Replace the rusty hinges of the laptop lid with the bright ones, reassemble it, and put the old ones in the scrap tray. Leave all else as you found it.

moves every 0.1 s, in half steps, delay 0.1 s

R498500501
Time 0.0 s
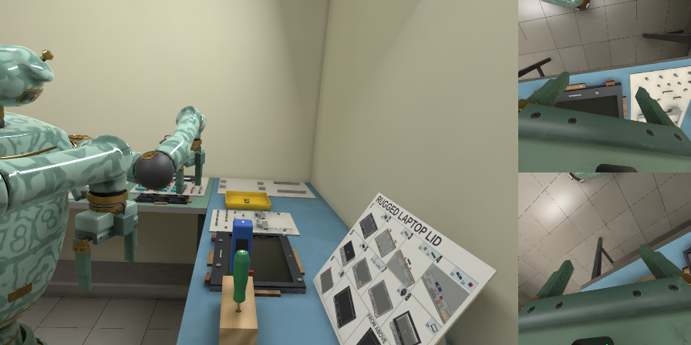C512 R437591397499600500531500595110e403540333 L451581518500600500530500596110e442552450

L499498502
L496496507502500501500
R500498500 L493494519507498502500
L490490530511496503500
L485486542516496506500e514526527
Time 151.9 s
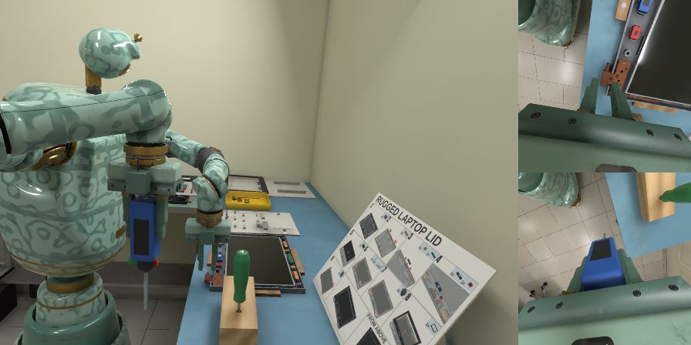C512 R456567387500600500600500495042e400525345 L476615453500600500600500507021e466558524

L501516502
L501530502500498500500
L500534500
L500526500
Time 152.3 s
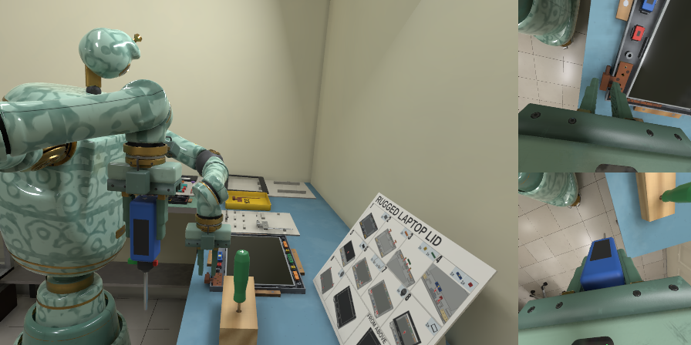C512 R456567387500600500600500495042e400525345 L476620453500600500600500507021e466560524

L498514501
hold
hold
L498500501500500500479
hold
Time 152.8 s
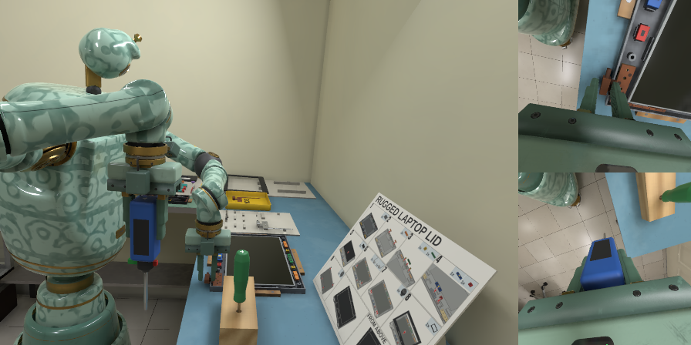C512 R456567387500600500600500495042e400525345 L476622453500600500600500508021e465562524

hold
hold
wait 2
L500482500
L501464502
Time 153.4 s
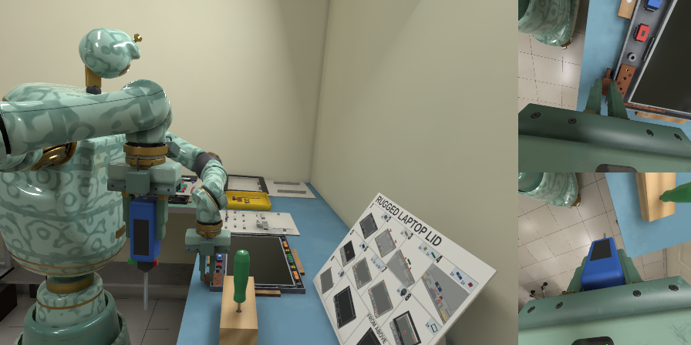C512 R456567387500600500600500495042e400525345 L476622453500600500600500508011e465562524

L500450506
L500446515
L500446544
L501452577
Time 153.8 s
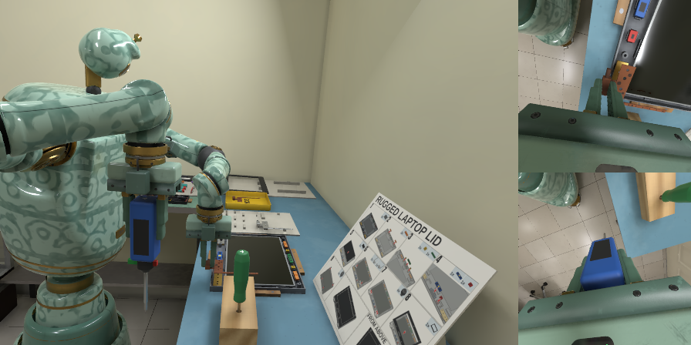C512 R456567387500600500600500495042e400525345 L476612455500600500600500507011e467557526

L503468597
L503484605
L504496607
L504498609
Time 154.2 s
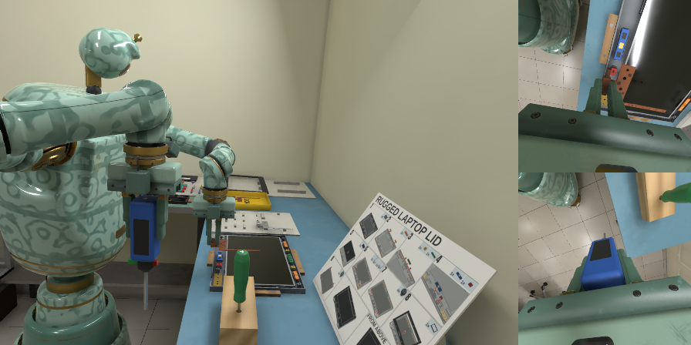C512 R457567387500600500600500495042e400525345 L477606475501600499600500507011e470553545

L502498610
L502498610
L502500610
L502500610
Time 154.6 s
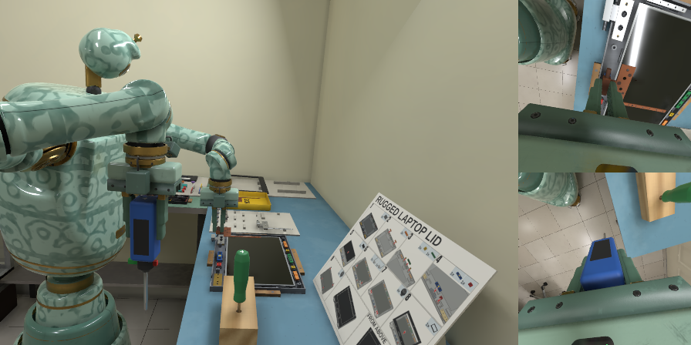C512 R456567387500600500600500495042e400525345 L478606498501600500600500507011e466552567

L502498610
L504498607
L504498607
L502498608
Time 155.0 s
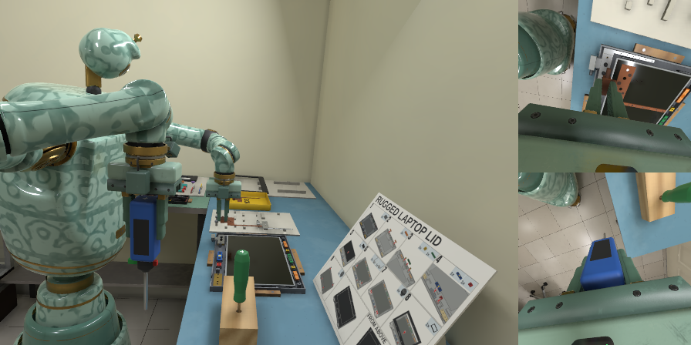C512 R456567387500600500600500495042e400525345 L479606521500600500600500507011e456550587

L502496608
L504496607
L504498607
L502498608501498502500
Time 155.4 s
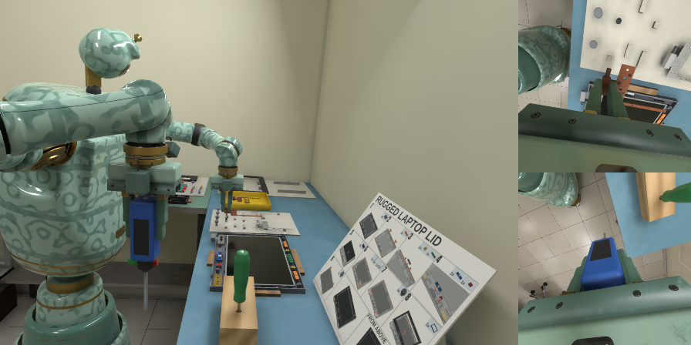C512 R456567387500600500600500495042e400525345 L480605544500600500600500507011e442546603

L502498608
L503498605
L503498605
L504496607
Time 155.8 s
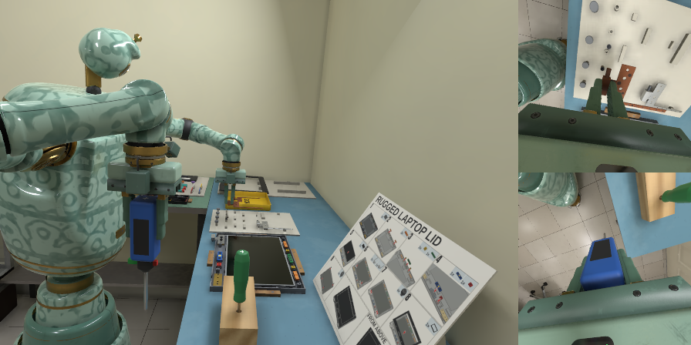C512 R456567387500600500600500495042e400525345 L481605567500600499600500508011e428542613

L504496607
L501496606
L501498606
L501498606
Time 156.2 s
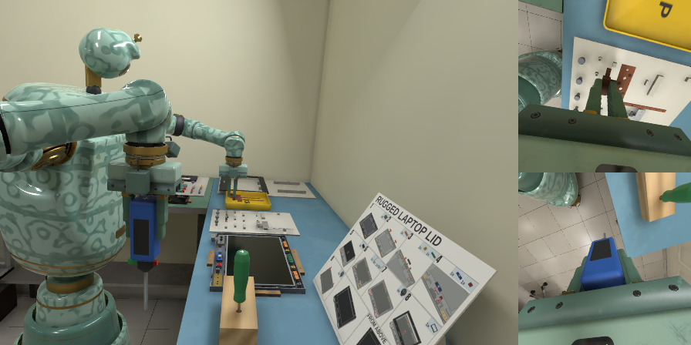C512 R456567387500600500600500495042e400525345 L481604589500600499600500508011e417539617

L503500605
L503504603
L502518595
L501532577
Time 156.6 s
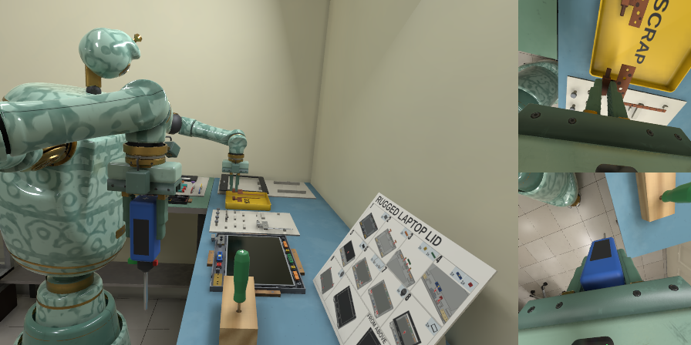C512 R456567387500600500600500495042e400525345 L482605612500600499600500508011e412538619

L503540545
L502540514
L500526500
L498510499
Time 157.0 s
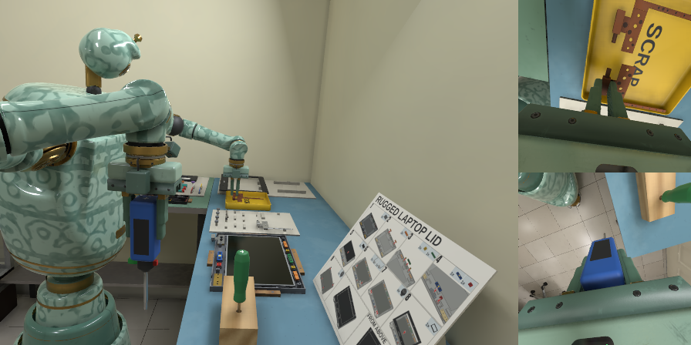C512 R457567387500600500600500495042e400525345 L483613620500600500600500508011e413539618

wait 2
L500498500
hold
L499506498
L500522494
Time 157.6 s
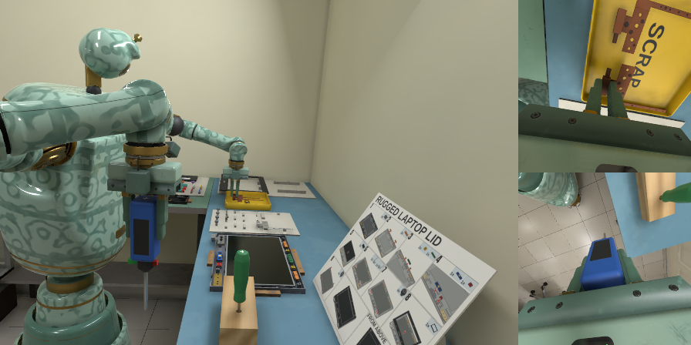C512 R456567387500600500600500495042e400525345 L482614620500600500600500508011e413540618

L502532491
L502532493
L500526494
L499522498
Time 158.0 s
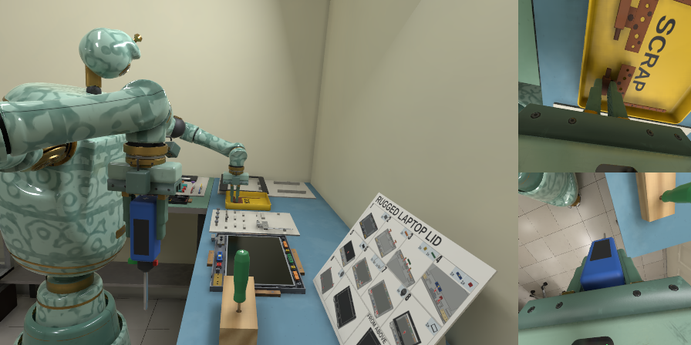C512 R457567387500600500600500495042e400525345 L483620618500600500600500508011e415541618

L500516500500500500511
L500506500
hold
hold
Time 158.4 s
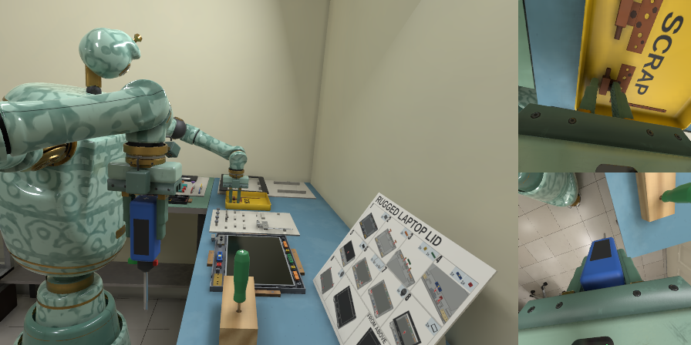C512 R457567387500600500600500495042e400525345 L483623618500600500600500508022e416543617

hold
hold
L498476501
L499450498
L506434484
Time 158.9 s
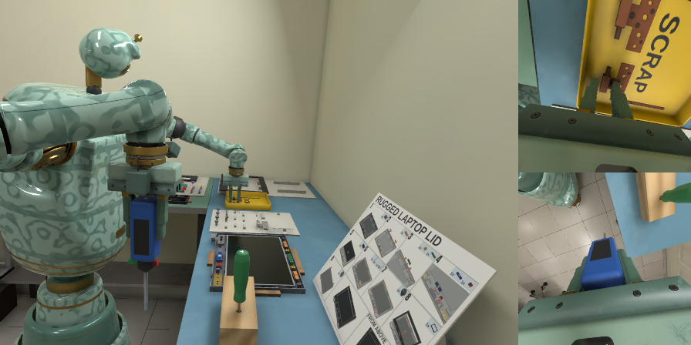C512 R457567387500600500600500495042e400525345 L483620618500600500600500508022e415542617

L515434466
L527450440e519492494
L535468419e538498489
L541482409
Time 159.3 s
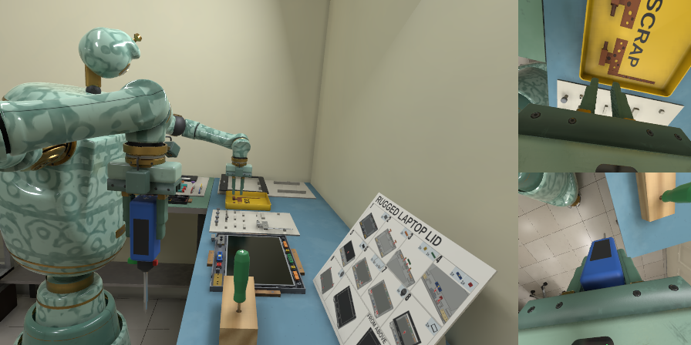C512 R456567387500600500600500495042e400525345 L487608609500600500600500508022e416540617

L542490407500502500500
L541492405
L539492405
L539492405
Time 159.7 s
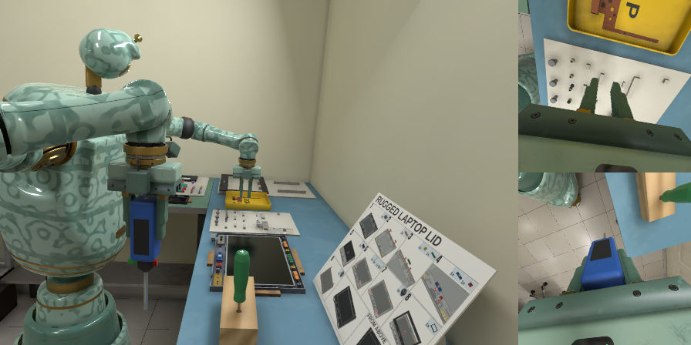C512 R456567387500600500600500495042e400526345 L496606589500600500600500508022e427541613

L542494407
L541496405
L540500407
L535514417499502498500
